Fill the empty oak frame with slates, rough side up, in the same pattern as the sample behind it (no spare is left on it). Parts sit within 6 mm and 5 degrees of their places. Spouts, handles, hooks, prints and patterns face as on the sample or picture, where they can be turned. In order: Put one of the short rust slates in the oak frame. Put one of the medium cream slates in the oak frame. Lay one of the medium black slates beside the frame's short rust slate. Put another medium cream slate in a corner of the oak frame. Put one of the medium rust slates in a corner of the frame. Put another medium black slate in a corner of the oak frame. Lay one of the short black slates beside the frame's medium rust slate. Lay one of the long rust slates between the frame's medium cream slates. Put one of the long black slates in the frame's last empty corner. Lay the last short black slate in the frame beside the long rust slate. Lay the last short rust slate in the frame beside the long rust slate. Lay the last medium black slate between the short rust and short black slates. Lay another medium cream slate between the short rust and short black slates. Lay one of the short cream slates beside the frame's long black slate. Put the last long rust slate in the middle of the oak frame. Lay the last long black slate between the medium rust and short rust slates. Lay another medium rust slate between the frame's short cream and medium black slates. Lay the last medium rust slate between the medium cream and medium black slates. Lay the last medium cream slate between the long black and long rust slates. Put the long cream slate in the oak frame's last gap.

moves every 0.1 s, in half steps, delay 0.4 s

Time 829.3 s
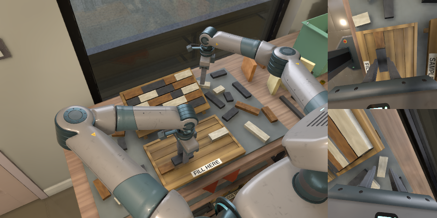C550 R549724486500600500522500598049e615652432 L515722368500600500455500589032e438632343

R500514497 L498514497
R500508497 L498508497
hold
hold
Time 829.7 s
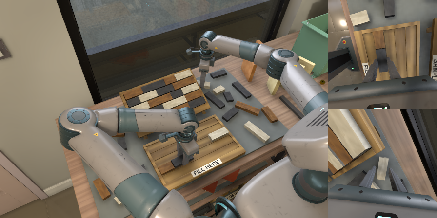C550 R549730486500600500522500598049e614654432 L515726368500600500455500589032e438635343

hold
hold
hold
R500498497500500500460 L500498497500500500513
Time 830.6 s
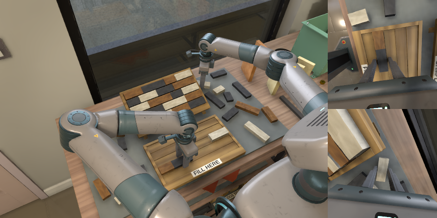C550 R549732486500600500522500598033e614655431 L515728368500600500455500589045e438636343

R502454496 L499464498
R505434494500498500500 L493450498500498500500e492460486
R510424487500494500500 L486444498500494500500
R522430470500488500500 L466452499500488500500
R533440451500480500500 L444466500500482500500
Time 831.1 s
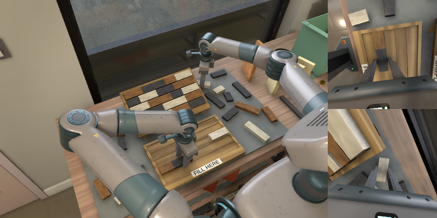C550 R548729486500600500522500598033e614654432 L515726368500600500455500589045e438635343

R548452428500476500500 L416480502500480500500
R554462410500472500500e596478499 L396490503500478500500
R555470394499472498500 L380494502500476500500
R548476386497472500500 L377498502500476500503e441504401
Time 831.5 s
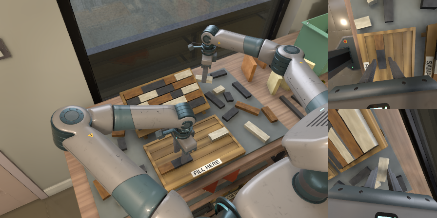C550 R551718482500600501516499599033e621648432 L510718368500600500450500587045e434628338

R536484381497472500500 L374498501500478500500e448504404
R524488378497472500500 L374500504501478502500e457506412
R510498376497472500500 L376502503501478502500e465510419
R496504374497472500500 L376504503501476502500e469510421
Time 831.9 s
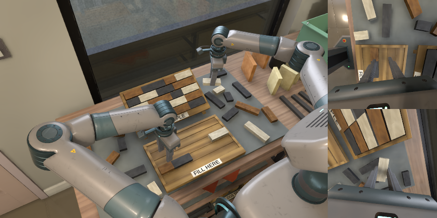C550 R560713467500600502500498600033e638645432 L492717369500600500439501579048e424629322

R481512378497472500500 L376510503501476502500
R468516381497472500500 L374514504501476502500
R455522383497472500500 L376518503500478503500
R447528389499472498500 L378522503500478503500
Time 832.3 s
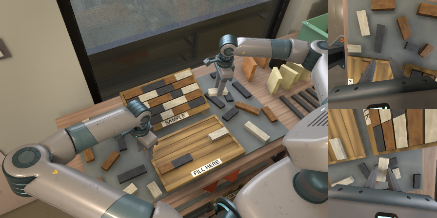C550 R562712447500600501484499599033e646644430 L471717370501600500429501571048e417630307

R448530407500472500500 L393522502500478503500
R455528426500474500500 L413520502501478502500e493510475
R468522452498480501500 L442514500501482502500
R481516469498486501500 L466510501501488502500
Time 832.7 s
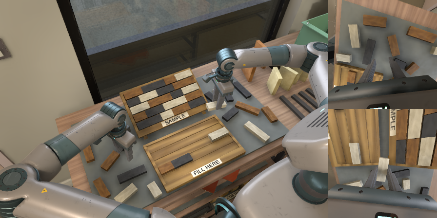C550 R556716428500600501469500595033e641647431 L451720371500600500421500561048e413633297

R491508485 L484504499
hold
hold
R502498499 L502498499
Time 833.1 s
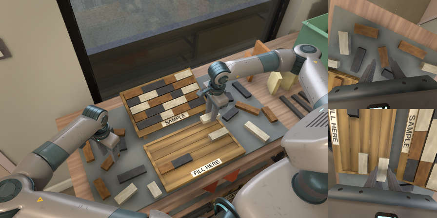C550 R549720418500600500457500590033e633649432 L438723371500600500415500552048e412634293

L502498499500500500500
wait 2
L503498500
R504498499
hold
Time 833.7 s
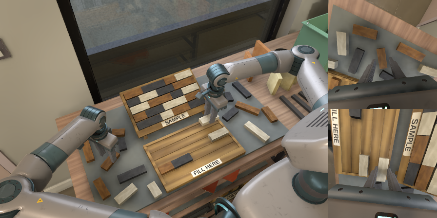C550 R549721417500600500456500590033e632650432 L438724371500600500414500551048e412635292

hold
R503498500
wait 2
R502506499 L503506500
R502514499 L504514499
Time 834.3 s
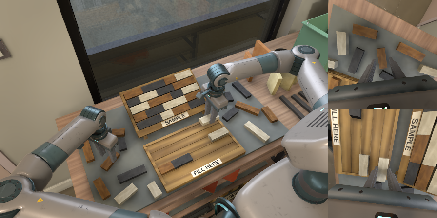C550 R549721418500600500456500590033e633650432 L438724371500600500414500551048e412635293

R502522499500498500500 L504526499
R502526499 L502532499
R503528498 L502532499
R503526498 L502526499
R504518499 L502518499
R506510501 L502512499
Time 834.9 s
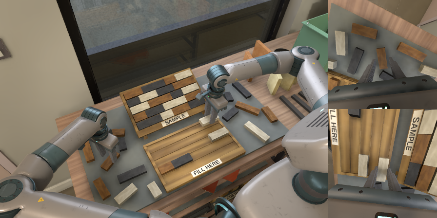C550 R549723418500600500455500589033e632652432 L438727371500600500414500551048e412636293

hold
hold
hold
hold
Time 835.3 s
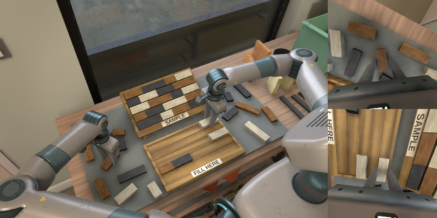C550 R549727418500600500455500589033e633654432 L438732371500600500414500551048e412638294

R502498499500500500513 L502498499500500500460
L502498499500500500460
L502498499500500500460
L503498498500500500490
R502490499 L503486498500500500490
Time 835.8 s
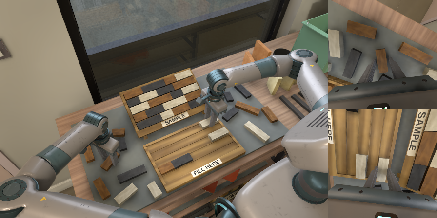C550 R549728418500600500455500589033e633654432 L438732371500600500414500551048e412639294

R502474499 L503466498500500500490
R503456500 L506444501500502500500
R507444502500498500500 L511432501500506500500e504466505
R518448506500494500500 L529436508500514500500e505466514
R531460514500490500500 L551448516500522500500
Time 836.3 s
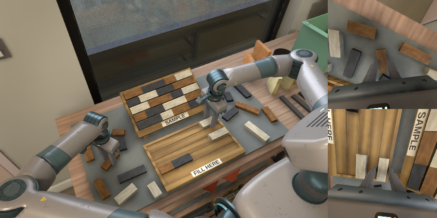C550 R549727418500600500455500589046e633653432 L438731371500600500414500551033e412638294

R548476523500488500500 L581466526500530500500
R563488532500486500500 L610482534498534501500
R574500536500484500500 L629492539500536500500
R579508540500484500500 L638500540500536500500e539496609
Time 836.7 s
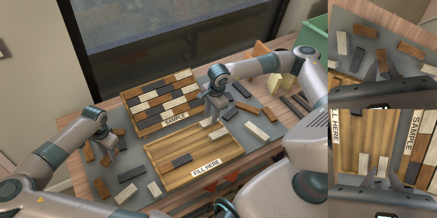C550 R551719418500600500453500588046e635649432 L440722372500600500417500555033e413633294

R581516539500484500503 L639504542500534500500e544492608
R579518540500484500500 L639504542502534499500e553496613
R574520536500484500500 L629506539502534499500e555498607
R563518532500484500500 L611506532502536499500e550504590
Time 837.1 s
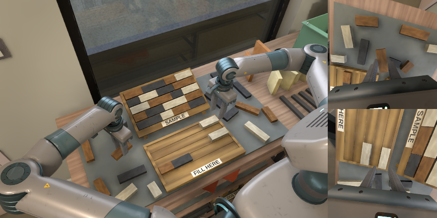C550 R560717424500600500446500584046e647648430 L458719378500600500429500570033e417631308

R548516523500486500500 L582506525502532499500
R531512514502490499500 L552504515499522498500
R515508506502494499500 L528502506499512498500
hold
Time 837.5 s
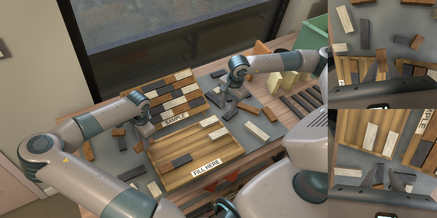C550 R573721430500600500439500579046e659649427 L480720385499600500444500583033e426630326

R502500499 L503498498502502499500
hold
L500498497
hold
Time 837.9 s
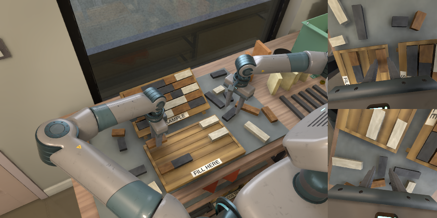C550 R578723433500600500434500575049e663650425 L489721388500600499454501589033e429631331

hold
hold
R498498497
L498498497
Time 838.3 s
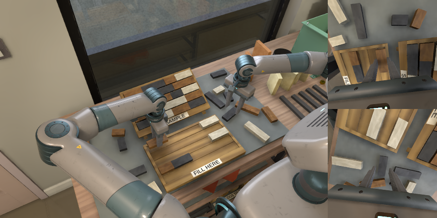C550 R579723433500600500434500575049e663650425 L489721388500600500455500589033e429631331

R498498497
hold
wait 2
R500506497 L500506497
R500516497 L500514497500500503500
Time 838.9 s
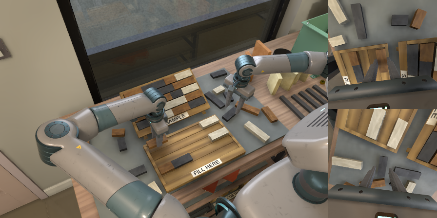C550 R578723433500600500434500575049e663650425 L489721387500600500455500589033e429631331

R500528497 L500524497
R499536498 L500528500
R499536498e496512501 L500528497
R500530497 L500524497
R500520497 L499516496
R500512497 L498510497
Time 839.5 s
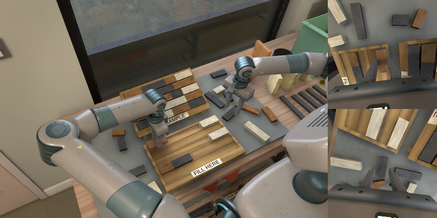C550 R578726433500600500434500575049e662652425 L489724387499600500455500589033e429633332

hold
hold
hold
R500498500500500500460 L499500498500500500513
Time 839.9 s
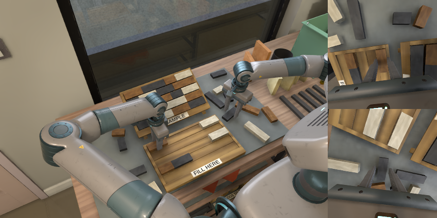C550 R578731433500600500434500575049e662653425 L489728387499600500455500589033e429635332

R500498500500500500460
R500498497500500500463
R500498497 L500498497
R500496497 L500496497
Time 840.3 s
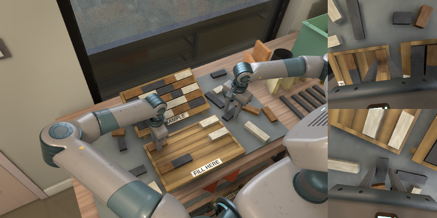C550 R578732433500600500434500575037e662654425 L488728387499600500455500589035e429635332

R500478497 L500480497
R500456497 L500464497
R498436491500502500500 L495448496
R496430482500504500500 L488444494500502500500
R491442459500508500500 L470454491500504500500
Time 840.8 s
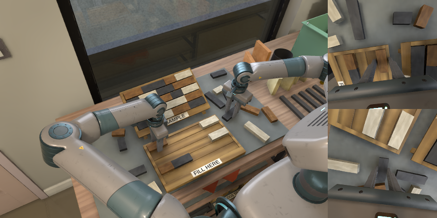C550 R578732433500600500434500575032e662653425 L488728387499600500455500589046e429635332

R485456435500512500500 L449466487500508500500
R476476404500514500500 L423482486500508500500e468494446
R472488382500516500500 L403496487500510500500e466502440
R468496368499516498500 L394508494500510500500e469508443
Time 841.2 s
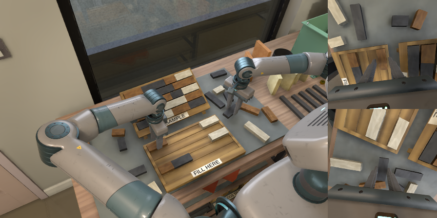C550 R578722432500600500435500576032e663649425 L487720387499600500456500590046e428631329

R469502362497516500500 L390516502500510500520e474514450
R469504362497516500500 L390520515500508500500
R471508365498516501500e411512519 L393522522500508500500
R475508380498516501500e411512516 L408522526501508502500
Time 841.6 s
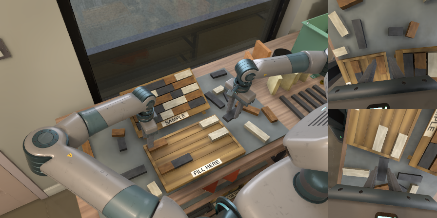C550 R574718416500600501442499581032e657649427 L475718385500600500460500592046e422630320

R479506402498514501500e419514510 L428522525501510502500
R486504433497512500500e442512507 L452516520
R492502458e461510502 L471510515
R497502477 L488506507501502502500
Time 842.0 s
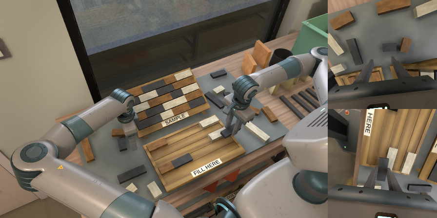C550 R568720392500600501450499587032e643651431 L455722388500600499465501594066e419633314

R500500490500502500500
hold
hold
hold
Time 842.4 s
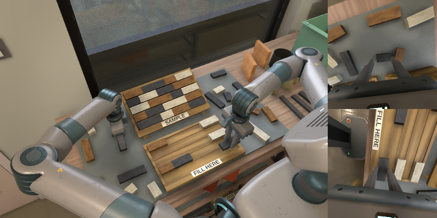C550 R566721383500600500455500589032e635652432 L448724391500600500468500595066e419635314

hold
hold
hold
R504498499 L503496500
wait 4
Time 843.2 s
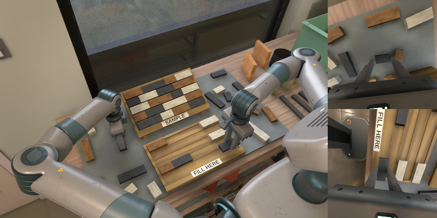C550 R566721383500600500455500589032e635652432 L448724391500600500469500595066e419635314

R500506497 L500506497
R500514497 L500516497
R502524499 L500526497
R502528499 L502530499
R502528499 L502528499
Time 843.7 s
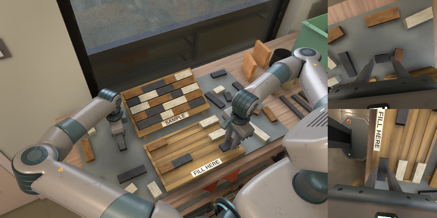C550 R566721383500600500455500589032e635653432 L448724392500600500469500595066e419635314

R502524499 L503524498
R503518500 L502518499
L502510499
R504506499 L502504499
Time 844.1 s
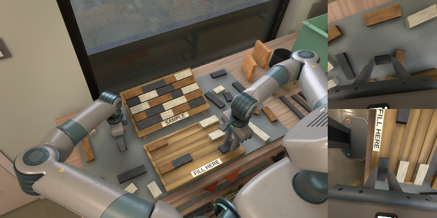C550 R566725383500600500455500589032e635656431 L448729391500600500469500595066e419638315

hold
hold
hold
R502498499500500500513 L502498499500500500460
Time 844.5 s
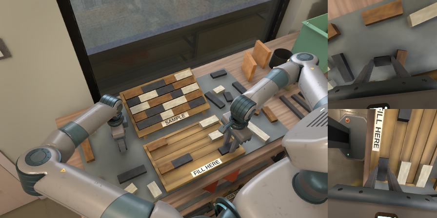C550 R567728383500600500455500589032e636658431 L448732391500600500469500595066e419639315

L502498499500500500460
L502498499500500500460
L502498499500500500490
R502490499 L502486499500500500490
R502474499 L502466499500500500490
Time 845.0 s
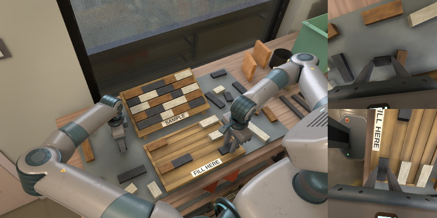C550 R567728383500600500455500589045e636658431 L448732391500600500469500595058e419639315

R503456500 L503446498500504500500e500472497
R505446504500498500500 L506432498500508500500e501462494
R511448514501492502500 L514436495500518500500
R519460528500486500500 L521448491500532500500
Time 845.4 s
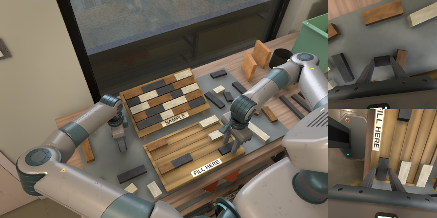C550 R567727383500600500455500589045e636657431 L448730391500600500469500595057e419639315

R530472548500482500500 L536466487500544500500
R538484565500482500500e583476486 L548480483500550500500
R545492577500480500500 L555490480500550500500
R548496582500480500500 L560494479499550498500
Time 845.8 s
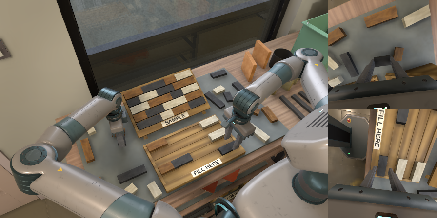C550 R568719385500600500452499588045e639651431 L450721391500600500477500597057e419633314

R551500582500480500540 L561498478499552498500
R551498582500480500540 L561498478499552498500
R551498582500480500540 L560498479500552500500
R549498583502480499540 L558498477500552500500e509496518
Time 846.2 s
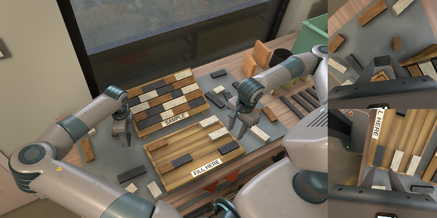C550 R575717397500600500442500582045e653648429 L458718388500600500506500600057e420632314

R549500583502480499530 L558498477500552500500
R549502583503480500500 L558500477499550498500
R549508583501480502500 L561502478499550498500
R549514583501480502500 L561504478499550498500
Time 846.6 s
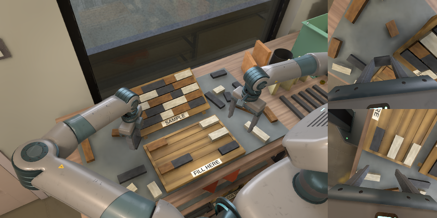C550 R583717411500600499433501575125e667647424 L468718385500600500535500594057e421632316

R548518582502480499500 L558504477500552500500
R548520582502480499500e526500485 L558506477502552499500
R545520577502480499500 L554506478502552499500
R539520566502480499500 L546506482502552499500e513502523
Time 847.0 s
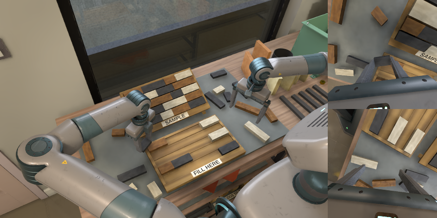C550 R591718425499600499425500566127e676648419 L478719381500600500561500579057e422632320

R530518548503482500500 L535506486500544500500e512500521
R518514529503486500500 L523504490500532500500e511498517
R509508515 L512502493500518500500
hold
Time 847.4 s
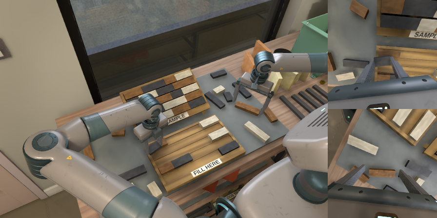C550 R598722438500600499418500557127e681648417 L487720378500600500582500558057e424632324

hold
hold
hold
hold
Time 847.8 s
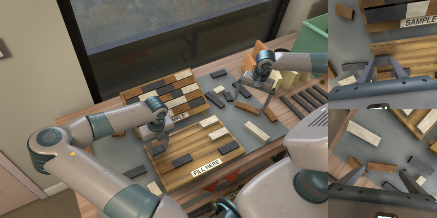C550 R601724442500600500415500552127e682649416 L490721377500600500589500545057e425632326

hold
R498498497
L498500497
hold
hold
L499498498
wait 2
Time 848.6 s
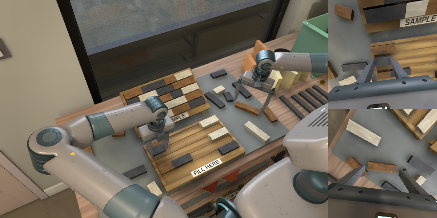C550 R601724442500600500415500552127e682649416 L490721377500600500589500545057e425632325

R500506497 L500504497
R500514497 L500512497
R500526497 L500522497
R499530498 L500528497
R499530498 L500530497
R500528497 L499526498
